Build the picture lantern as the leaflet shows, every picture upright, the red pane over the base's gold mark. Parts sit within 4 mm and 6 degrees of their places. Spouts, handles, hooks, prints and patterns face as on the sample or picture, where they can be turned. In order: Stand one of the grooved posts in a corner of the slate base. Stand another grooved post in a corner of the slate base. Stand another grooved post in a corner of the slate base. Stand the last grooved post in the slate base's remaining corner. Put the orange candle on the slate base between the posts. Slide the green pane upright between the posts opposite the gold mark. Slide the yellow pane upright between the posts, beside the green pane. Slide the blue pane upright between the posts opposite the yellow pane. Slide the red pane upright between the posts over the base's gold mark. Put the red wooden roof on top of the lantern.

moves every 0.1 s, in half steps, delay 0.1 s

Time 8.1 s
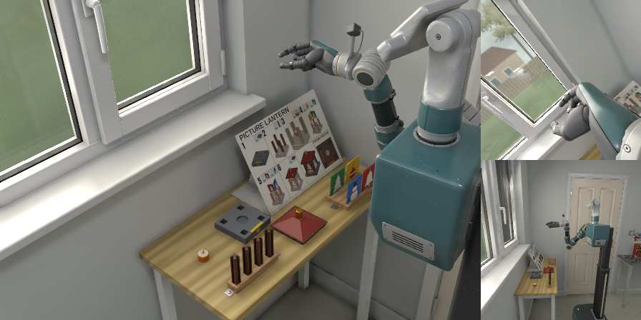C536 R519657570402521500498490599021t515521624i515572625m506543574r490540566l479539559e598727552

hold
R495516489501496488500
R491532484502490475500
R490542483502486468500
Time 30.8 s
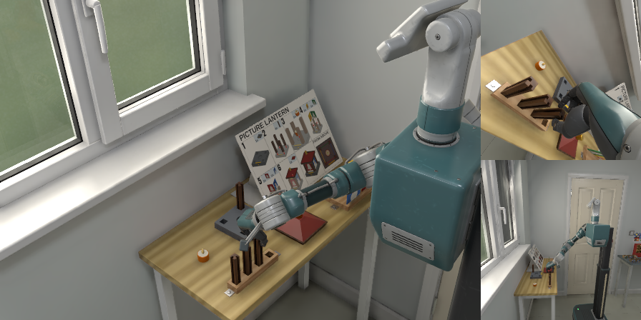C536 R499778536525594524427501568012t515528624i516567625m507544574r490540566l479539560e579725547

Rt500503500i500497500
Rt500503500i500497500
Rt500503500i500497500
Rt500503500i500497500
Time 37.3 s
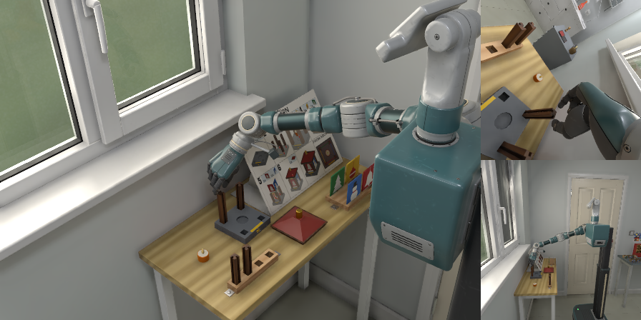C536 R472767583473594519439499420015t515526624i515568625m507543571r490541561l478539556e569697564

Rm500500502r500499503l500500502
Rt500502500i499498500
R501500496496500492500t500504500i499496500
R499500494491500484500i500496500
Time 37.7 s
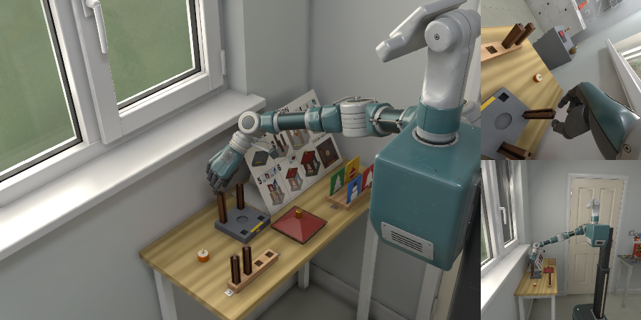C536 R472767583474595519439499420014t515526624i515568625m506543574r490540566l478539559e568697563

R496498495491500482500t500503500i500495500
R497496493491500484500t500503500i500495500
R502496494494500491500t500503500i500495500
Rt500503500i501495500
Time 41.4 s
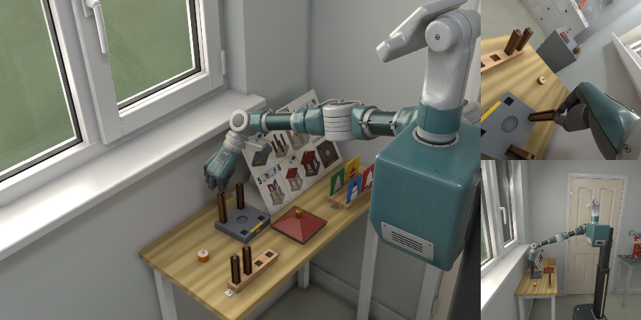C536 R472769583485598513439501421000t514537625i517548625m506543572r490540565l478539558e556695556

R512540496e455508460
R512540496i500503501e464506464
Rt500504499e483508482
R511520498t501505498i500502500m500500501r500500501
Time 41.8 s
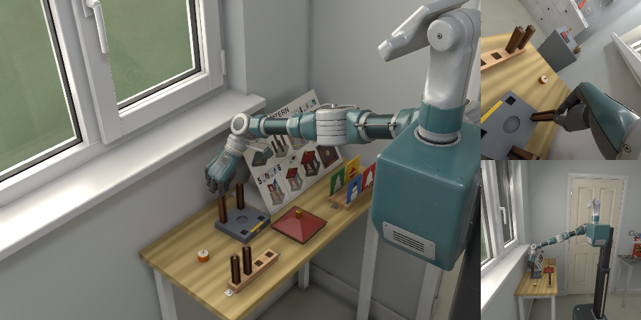C536 R472773582484598512439500421000t514537625i517548624m506543572r490540564l479539558e550695551

Rt501509497i500498499m500501500r499500500
Rt501513496i501494498m500500498r500501499l500500499
Rt502517495i502491496m500500497r500500497l501500498
Rt502516495m500500497r500500497
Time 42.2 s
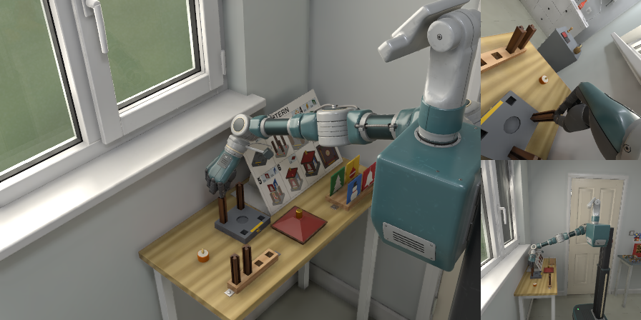C536 R472773583484598512439500421000t514537625i517547624m506544571r490541563l478539557e551696552

Rt502512496i501494497m500500497r500500497l501501498
Rt503519493i502486494m500500497r500500497l500500498
R513518499t502513496i500492497m500500497l500500498
R510504500t502505499i501500500m500500497r500501497l500500498
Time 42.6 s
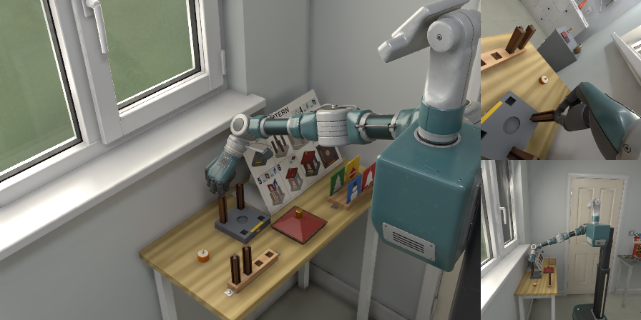C536 R472772583484598512439500421000t513539624i517547624m506544567r490540560l479540555e552696552

R509488497t502502499i500503501m500501499r500501499l500501499
R508474496t502501499i501503501m500500503r500501502l500500501
R504466493m500500505r500500504l500500503
R503476492t501505498i500498499
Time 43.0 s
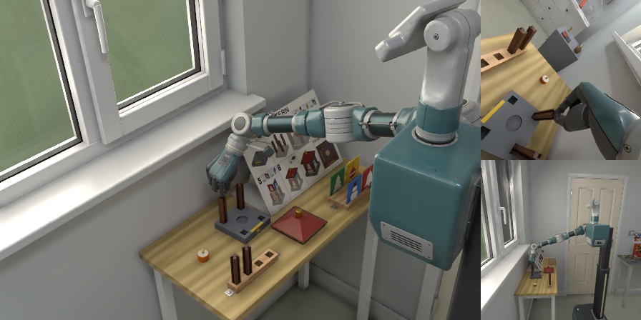C536 R474770583486598513439501421000t514538624i518550625m506544567r490541560l478540554e560696559

Ri500498499m500500501r500500501
Ri500499499l501500500
R502498497m500500499
Rm500500499r500500499
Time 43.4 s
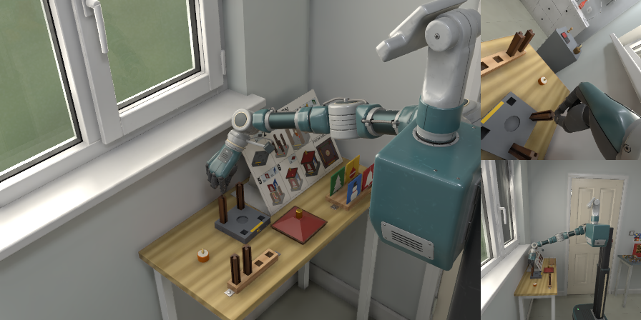C536 R474768583486598513439501421000t513538624i518548625m506544570r490541562l478540556e560696559

Ri500501500l500500499
hold
Rt501505499
Rt501504499
Rt501499499i500507501m500500501r500500501l500500501
Rt501489500i499518503m500500503r500500502l500499502
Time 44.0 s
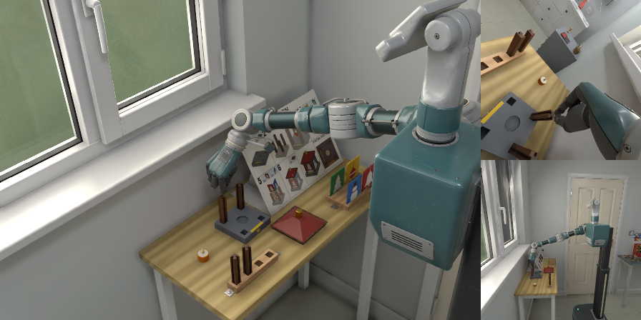C536 R474768583486598513439501421000t513537624i518548625m506544569r490541561l479540555e561696559

Rt501482500i499521501m500500505r500498503l500499504
Rt500483500i497525501m500500505r500498503
Rt500490500i497518499m500500503r500499503
Rt500497500i498507499
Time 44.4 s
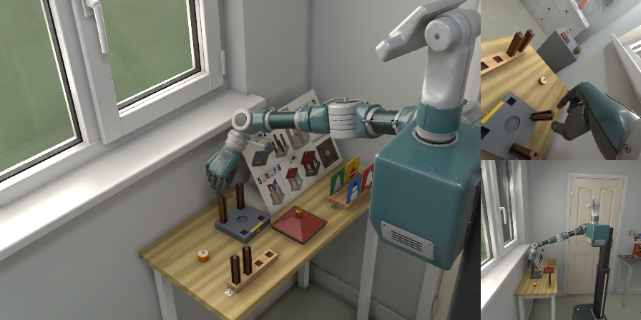C536 R474768583486598513439501421024t514520624i516574627m506544574r491539565l478539559e560696559

hold
hold
Rt501501500
R502498494500498500500
R506498480500488500500
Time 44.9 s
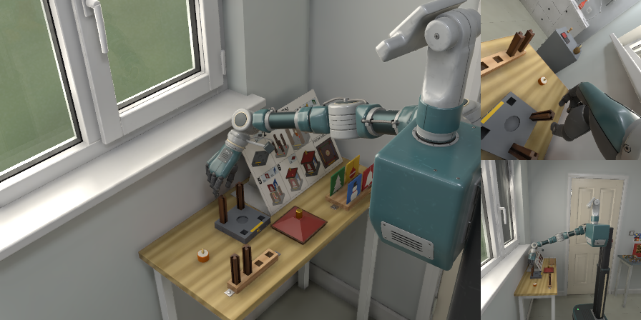C536 R474768583486598513439501421024t515520624i515574626m506544574r491540566l478539559e560696559

R512498465501476503500t500501500
R519498455502468504500
R521498451502464504500e512500508
R519498450502462504500
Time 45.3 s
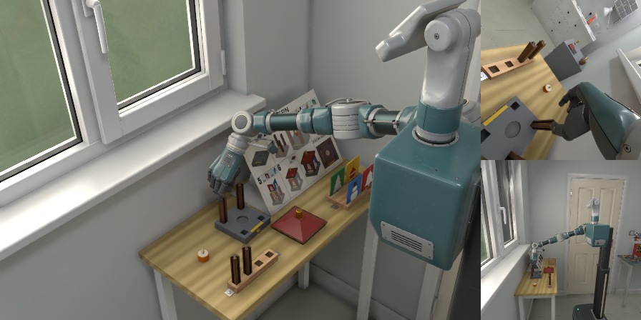C536 R476768576482598510454501411023t515521624i515574626m506544574r491540566l478539559e563697560

R518500449501462503500
R518500449501462503500
R518500449501462503500
R519500450501462503500
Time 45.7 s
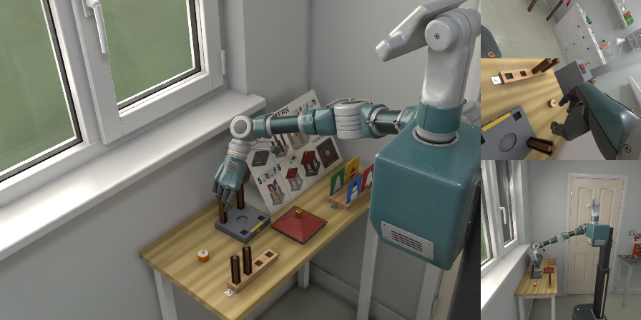C536 R479768566477597505480501402023t515521624i515574626m506544574r491540566l478539559e565697561

R519500450501462503500
R518500452499462504500
R516500451499462504500
R516500451499462504500
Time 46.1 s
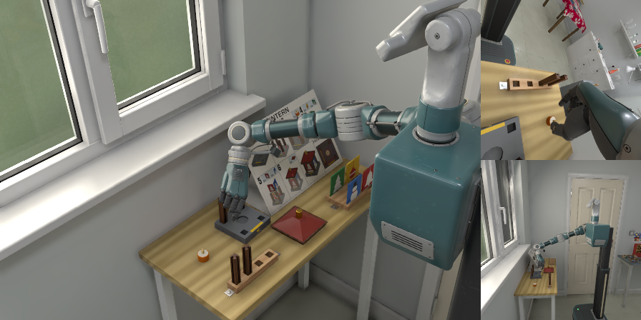C536 R483768555473596497511500401023t515521624i515574626m506544574r491540566l478539559e566699561

R516500451499464502500e489498495
R516500451499464502500e487496494
R516498451498462503500
R516500451498462503500
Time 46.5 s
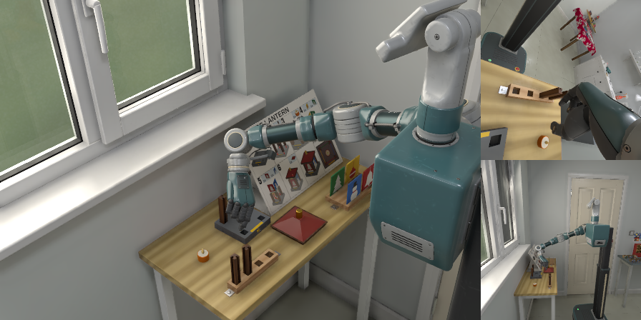C536 R486768546472596490534500406023t515521624i515574626m506544574r491540566l478539559e565698561

R518502449499462502500
R516500451499462502500
R516502451498462503500
R515510452498464503500
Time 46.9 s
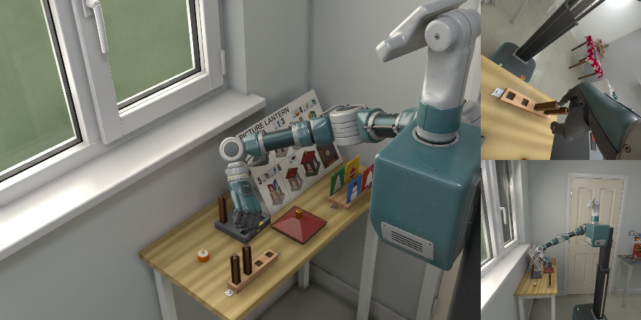C536 R490768536474595481559500419023t515521624i515574626m506544574r491540566l478539559e562699559

R513518456499468502500
R509526470500478500500
R505532486500490500500
R502532497e487508487
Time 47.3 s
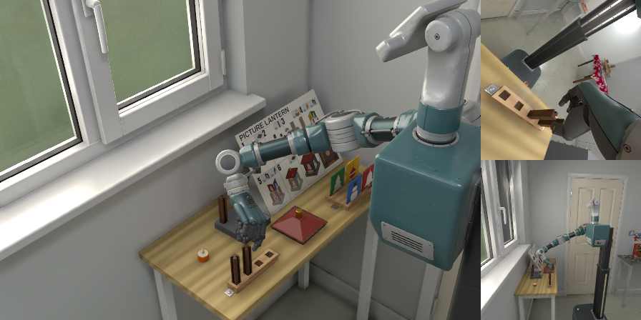C536 R492774528477594475574500433023t515521624i515574626m506544574r491540566l478539559e559702554

R501528498
R499516497
hold
hold
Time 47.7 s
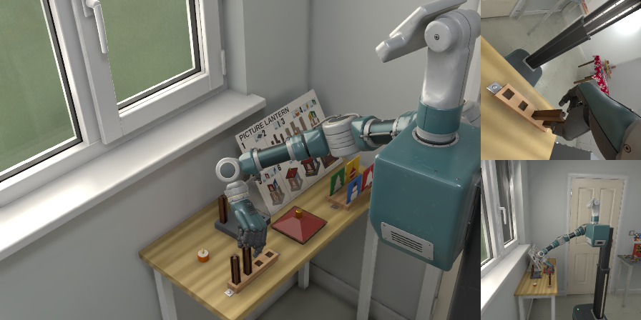C536 R492778528477594475574500432023t515521624i515574626m506544574r491540566l478539559e558703553

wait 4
R498500499
hold
hold
hold
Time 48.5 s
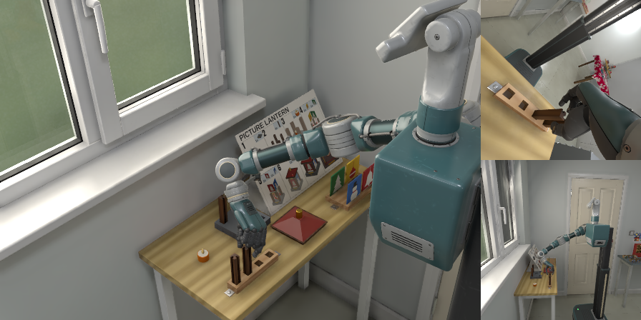C536 R492778529477594475574500432023t515521624i515574626m506544574r491540566l478539559e558703553

Rt500504500i500494499
R500500500
Rt500504500
Rt500503500i500497500
Rt500503500i500497500
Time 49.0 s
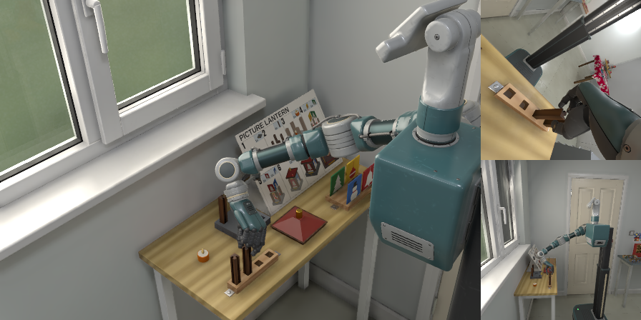C536 R492778529477594475574500432017t515524624i515569625m506544574r491540566l478539559e557703553

Rt500503500
Rt500504500i500497500
Rt500504500i500497500
Rt500504500
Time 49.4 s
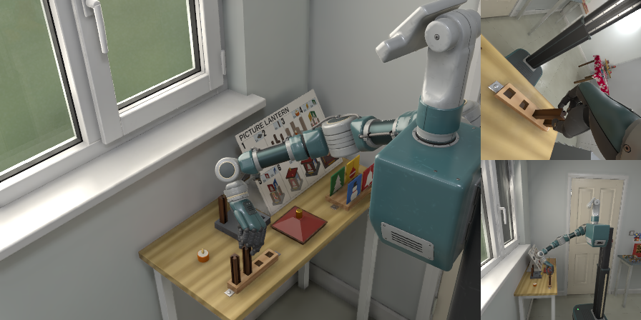C536 R492778529477594475574500432012t515528624i515566625m506544574r491540566l478539559e557703553

Rt500504500i500497500
Ri500497500
Rt500504500i500496500
Rt500503499i500497499
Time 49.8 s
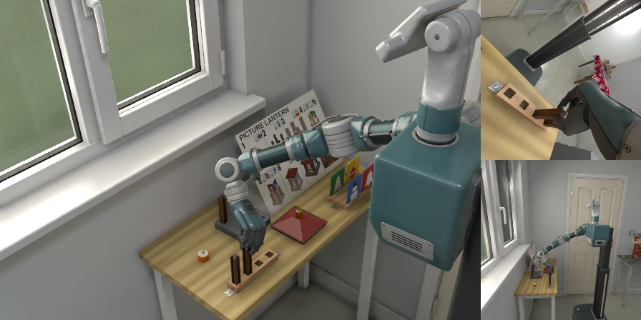C536 R492778529477594475574500432007t515532624i515563626m506544574r491540566l478539559e557703553

Rt501510497i501491497m500500497r500501498l501500498
Rt502516494i503485494r500500497
Ri503484494m500500497l501501497
R501494496t501515495i502485495m500500497r500500497
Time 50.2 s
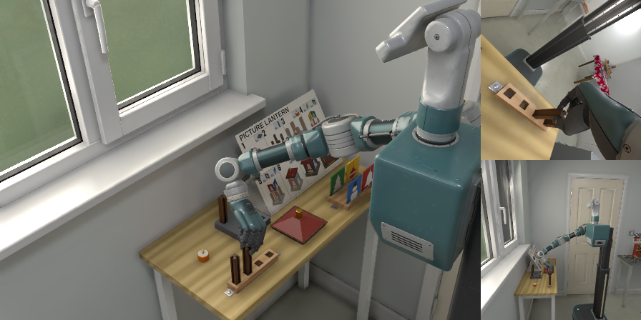C536 R492778529477594475574500432005t515533624i516562625m506544572r491540564l479539558e557703553

R499476497t501513496i501487496m500500497r500500497l500500498
R500458500500502500500t501512497i502488497m500500497l500500498
R502450504500514500500t501511497i502489497m500500497r499500497l500500498
R502454508500526500500t501510497m500500497l500501498
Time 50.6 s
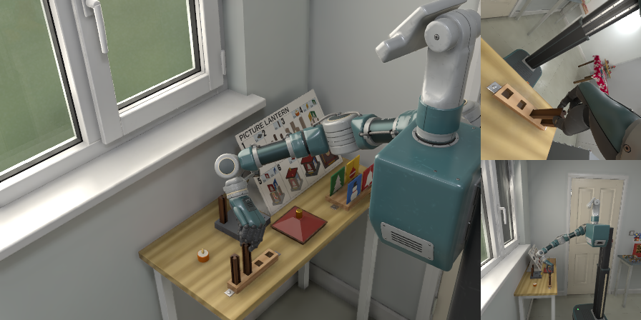C536 R492772529477594475573500431005t515533624i516562625m506544569r491540560l479540555e560701556

R501468513500536500500i501490497m500500497r500501497l500501498
R500484514500542500500m500500497r500501498l500501498e538496526
R500494514499544502500m500500497l500501498e542500524
R500498514499544502500t501509497m500501498r500501499e543502522
